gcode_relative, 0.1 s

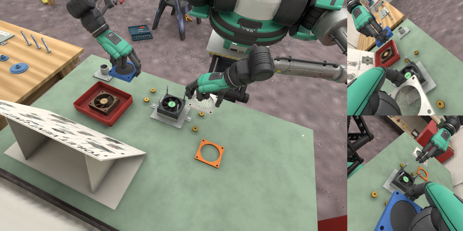R 405 -385 970, 1 0 -100, 9 100 0, 79, tips 14 1 124, 24 94 126, 7 95 125, -10 43 56, -22 42 51. L 434 -83 954, 0 0 -100, 10 99 0, 79, tips 15 -2 125, 24 -96 126, 6 -95 125, -10 -42 56, -22 -42 51. Camera 878 -85 1421, -59 -13 -80, -30 95 7

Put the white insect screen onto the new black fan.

T1 G91 G1 X0.0 Y0.0 Z0.0 A0.0 B0.0 C0.0 S63.9
T2 G91 G1 X-3.0 Y-24.7 Z1.3 A0.1 B-0.3 C0.5 S64.3
